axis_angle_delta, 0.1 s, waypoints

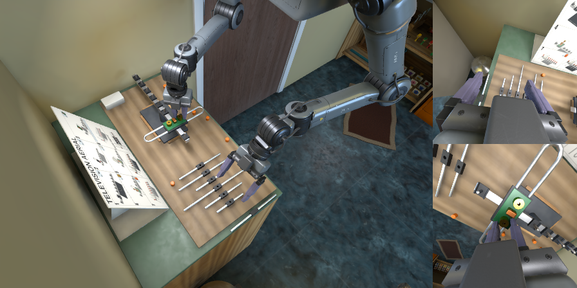R 354 -73 139, 0 0 -100, 75 -66 0, 25. L 372 297 207, 63 11 -76, 17 -98 0, 94. Base. Camera 624 539 967, -32 -43 -84, -84 54 4

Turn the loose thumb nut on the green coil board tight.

right position: 0.0 0.0 0.0; rotation: -0.33 -0.26 0.90 0.4; gripper: 0.0
left position: 0.0 0.0 0.1; rotation: -0.46 0.78 -0.42 0.6
base: 0.1 0.0 0.0
